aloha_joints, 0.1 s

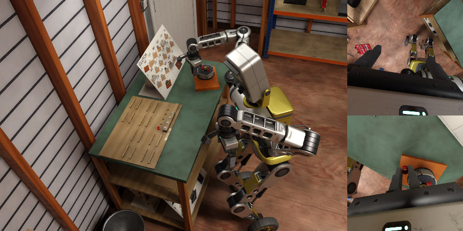R joints 69 125 -72 117 101 -85 -23, 189 -528 152, 0 1 -100, 27 -96 -1, 16. L joints 7 142 28 94 -31 109 -154, 283 287 466, 0 0 -100, 0 -100 0, 110. Torso joints 368. Base. Camera 550 981 1527, -9 -66 -75, -97 24 -10
[0.114, 2.486, 0.495, 1.642, -0.533, 1.908, -2.681, 1.00, 1.202, 2.186, -1.260, 2.041, 1.768, -1.484, -0.396, 0.14, 0.368, 0.000, 0.000, 0.000]

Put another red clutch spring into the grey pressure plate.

[0.112, 2.489, 0.496, 1.637, -0.532, 1.911, -2.683, 1.00, 1.239, 2.288, -1.296, 1.979, 1.784, -1.512, -0.738, 0.00, 0.366, 0.000, 0.000, 0.000]
